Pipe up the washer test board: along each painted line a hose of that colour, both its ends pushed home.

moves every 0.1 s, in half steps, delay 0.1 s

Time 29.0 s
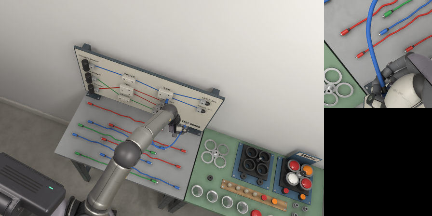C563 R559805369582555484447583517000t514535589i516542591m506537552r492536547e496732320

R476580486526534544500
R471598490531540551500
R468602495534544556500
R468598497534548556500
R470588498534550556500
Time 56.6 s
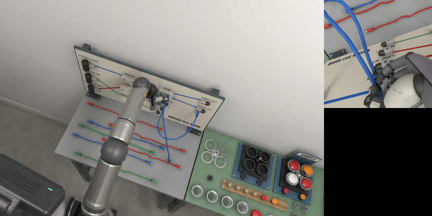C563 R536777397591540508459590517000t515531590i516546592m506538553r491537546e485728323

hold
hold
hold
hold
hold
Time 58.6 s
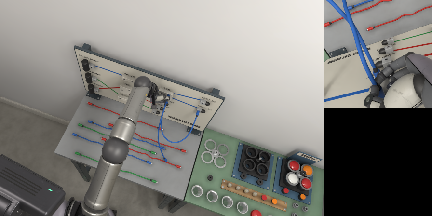C563 R537777398591540509459590517000t515531590i516546592m506538553r491537546e485729324

hold
R495496493
Rt502514493i503487492
Rt502515491i503486490
hold
Rt502515491i503486490
Rt501510494i502491493m500500502r501499502
Rt500501498i500500498m500500505r501499504
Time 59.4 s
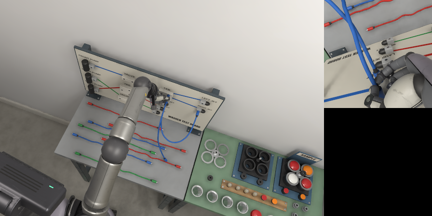C563 R537777398591539509460590517000t515531590i516546592m506538553r491536547e485727322

Rt500494500i499507499m500498507r501498507
Rt500493500i499508500m500499504r500499506
Rt501493500i499507500r500499505
Rt500497500i499503500m500500504r500499503
hold
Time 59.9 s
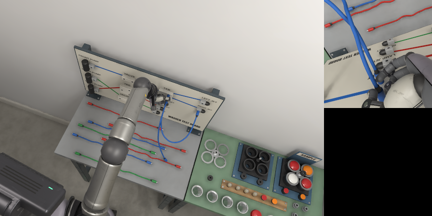C563 R537777397591539509460590517009t515524590i515555591m506536559r492534555e485727322

Ri500499500
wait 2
R486492500t500496500i500504500
R477488503
R469484506
R467484503500502500500
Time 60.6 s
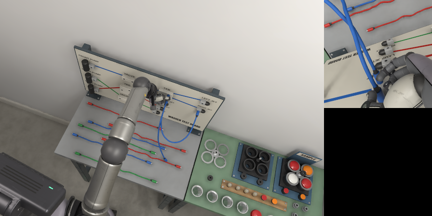C563 R536776397591539509460590517013t514521590i515557592m506536563r492534555e484727322

R471484494499508504500
R473488478499516510500
R469500451495530518500
R462516426494546525500
R460542403491558531500
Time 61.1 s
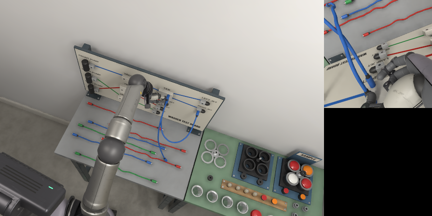C563 R530775394590544500456588520014t514521590i515558592m506536563r492534555e482725321

R459562391491566535500
R463582383492570537500
R467594382495572536500
R471602381497572536500
R473606381499572534500
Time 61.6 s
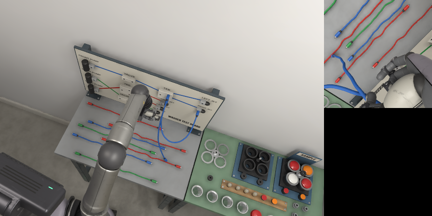C563 R523789372569562462450578537014t514521590i515558592m506536563r492534555e485720314

R479606384503574535500
R484604387505574533500
R493602394507574531500
R502598403507574531500
R513594415507574531500
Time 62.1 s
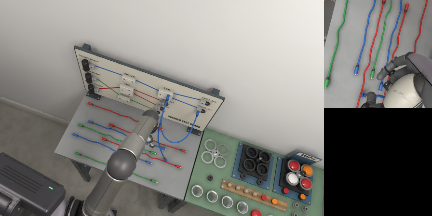C563 R519810349528574439458566562014t514521590i515558592m506536563r492534555e495720306

R525590429507574531500
R539584443510574530500
R551580455510574530500
R563574469510572530500
R575570483511572532500
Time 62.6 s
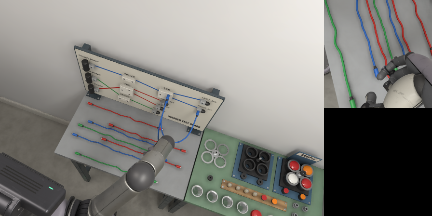C563 R524827337482579441481556581014t514521590i515558592m506536563r492534555e512729299

R585564496513572532500
R592560507516572531500
R594556518520570529500
R595552524522570530500
R590548532524570526500
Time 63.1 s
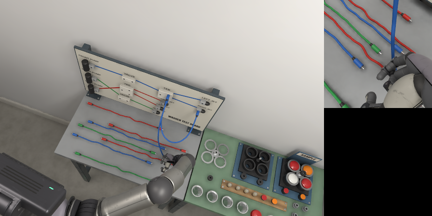C563 R539839339442575467511546588014t514521590i515558592m506536563r492534555e527749291

R584544537527568524500
R563536538526562518500
R543526537522552515500
R520516529517540509500
R505510523511528506500
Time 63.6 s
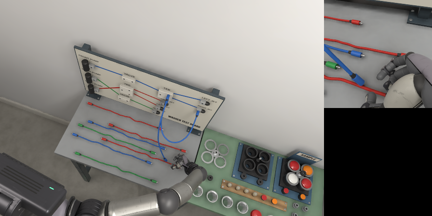C563 R552847347426567506540537584014t514521590i515558592m506536563r492534555e533764286

hold
R495500507504508501500
hold
hold
hold
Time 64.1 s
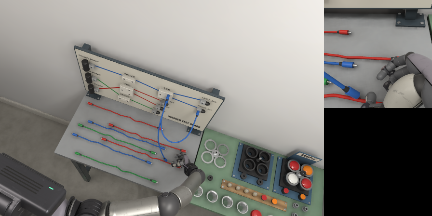C563 R553848350426565516548534581014t514521590i515558592m506536563r492534555e533765284

hold
R490496501501492492500t500502500i500499500
R483496504504486484500t500503500i500496499m500500499r500500499
R475496506506476475500i500497500m499500500r499500500
R468498509507472469500i500498499
